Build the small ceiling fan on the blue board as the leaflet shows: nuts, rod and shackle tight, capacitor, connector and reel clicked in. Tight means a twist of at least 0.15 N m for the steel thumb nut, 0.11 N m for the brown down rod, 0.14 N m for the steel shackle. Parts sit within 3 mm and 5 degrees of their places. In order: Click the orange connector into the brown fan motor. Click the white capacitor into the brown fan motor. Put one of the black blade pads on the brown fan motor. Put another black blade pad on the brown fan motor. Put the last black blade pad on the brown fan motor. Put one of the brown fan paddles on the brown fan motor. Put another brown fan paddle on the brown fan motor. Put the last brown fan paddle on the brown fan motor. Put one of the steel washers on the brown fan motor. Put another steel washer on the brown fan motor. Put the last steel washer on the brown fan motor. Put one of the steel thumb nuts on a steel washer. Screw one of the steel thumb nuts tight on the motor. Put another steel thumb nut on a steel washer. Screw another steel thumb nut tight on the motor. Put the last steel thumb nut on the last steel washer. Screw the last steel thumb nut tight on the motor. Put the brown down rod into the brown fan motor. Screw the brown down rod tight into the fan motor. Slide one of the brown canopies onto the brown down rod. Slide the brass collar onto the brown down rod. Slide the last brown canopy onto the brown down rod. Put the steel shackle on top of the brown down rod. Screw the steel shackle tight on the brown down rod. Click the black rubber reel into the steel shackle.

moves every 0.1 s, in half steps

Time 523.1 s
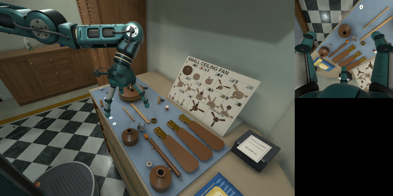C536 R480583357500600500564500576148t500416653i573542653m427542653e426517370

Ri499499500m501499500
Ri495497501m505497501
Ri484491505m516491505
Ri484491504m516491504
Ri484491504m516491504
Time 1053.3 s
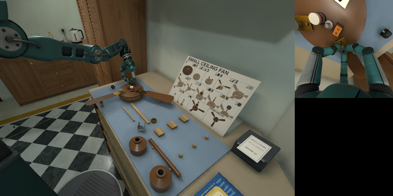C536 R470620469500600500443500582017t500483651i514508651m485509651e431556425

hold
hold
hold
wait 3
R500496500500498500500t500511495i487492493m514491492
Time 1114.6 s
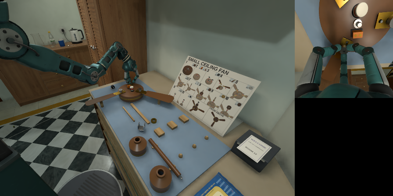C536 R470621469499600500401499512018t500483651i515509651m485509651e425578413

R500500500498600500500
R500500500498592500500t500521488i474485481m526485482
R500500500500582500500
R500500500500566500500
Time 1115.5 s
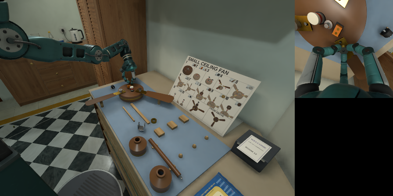C536 R470621469500600500443500582017t500483651i515508651m485509651e431557425

R500498500500498500500t500513493i483490490m517490490
R500498500500496500500t500502499i497498499m503498499
R500498500500492500500t500499500i501500500m499500500
R500498498500482500500t500499500i501501500m499501500
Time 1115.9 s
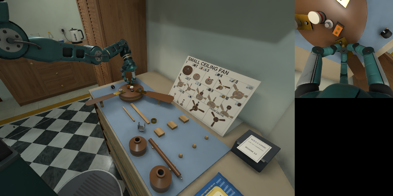C536 R470621470500600500440500580021t500481652i516509652m484509652e431558424

R500498500500452500500t500499499i501501499m499501499
R500500500500422500500t500498499i501501499m498501499
R500500500500404500500t500498500i501501499m498501500
R500500498500400500500t500498500
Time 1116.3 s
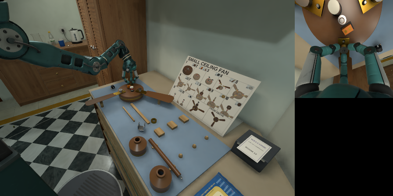C536 R470620470499600500409499541025t500479651i518510651m482510651e427571418

R500500498500398500500i502501500
R500502498502398500500t500498501i502501501m498501501
R500502498502398500500t500498501i502501501m498501501
R500500498500404500500i502501501m498501501
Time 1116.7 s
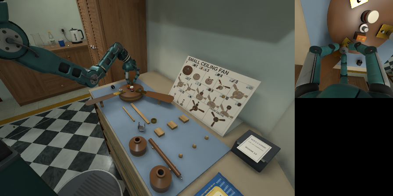C536 R470621469499600500405499468029t500477652i520511652m480511652e425583408

R502498500500438498500m498501501
R502500500502474500500
hold
Rt500499500
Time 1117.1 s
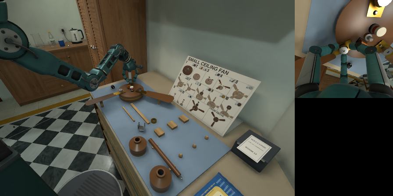C536 R470620469500600500418500442032t500476652i521512652m479512653e426585405

R500500500500502500500
hold
Rt500504501i496498501m505497500
R500500500500502500500
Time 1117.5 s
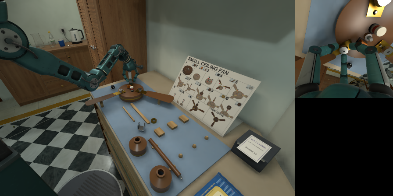C536 R470620469500600500418500443031t500476652i520512652m480512653e426585405

R500500500500504500500t500505500i496498500m505497500
R498500500500506500500m502499499
R500500500500506500500t500506497i492496496m508496496
R500500500500510500500t500512494i484491491m516491491
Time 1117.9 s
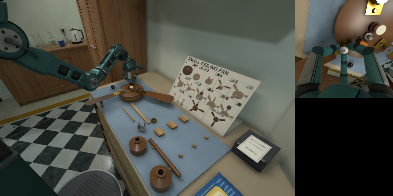C536 R470620469500600500416500445022t500480653i517510653m483510653e425585405

R500502500500530500500t500515493i481489489m519489489
R500500500500564500500t500515493i481489489m520489488
R500500500498590500500i481489488
R500500500498598500500
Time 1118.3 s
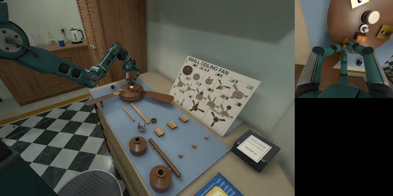C536 R470621470499600500401499484018t500482651i515509651m485509651e425581410

R500500500498600500500t500516492i480488487m521488487
R500500500500600500500
R500500500500596500500t500515492i481489488m519489488
R500500498498588500500
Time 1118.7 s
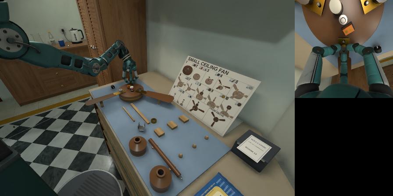C536 R470621470499600501416499554018t500482651i515509651m485508651e428569419

R500500500498578500500
R500500498498552500500t500516492i480488487m520488487
R498498498500522500500t500518491i477486485m523487485
Rt500520489i474485482m525485482
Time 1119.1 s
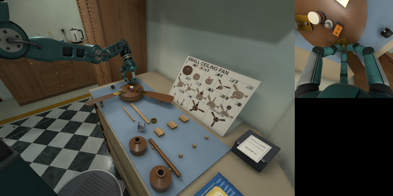C536 R471621469500600500442500582018t500483651i515509651m486508651e431557425

Rt500521489i473484481m527484481
Rt500518490i476486484m523486484
R498498500500498500500t500507497i489494495m510494495
R498498500500496500500t500499500i500500501m499500500
R498498500500492500500t500499500i501500500
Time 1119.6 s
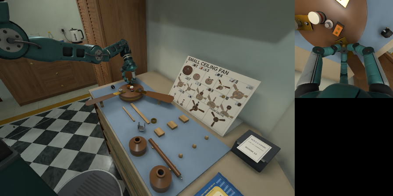C536 R471621469500600500442500581019t500482651i516509652m485509652e431557425

R498498500500486500500t500498500i501501500m499501500
R500500500500458500500t500498499i502501499m499501499
R500500500500426500500t500497499i502501499m498501499
R500500498502408500500
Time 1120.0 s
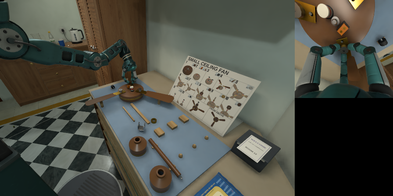C536 R470621470499600500420500560025t500479651i518510652m483510651e428566421

R500500498502400500500t500499500
R500500498500398500500t500499501i502501501m498501501
R500500498500398500500t500499501i502501501m498501501
R500500498500400500500t500498501i502501501m498501501
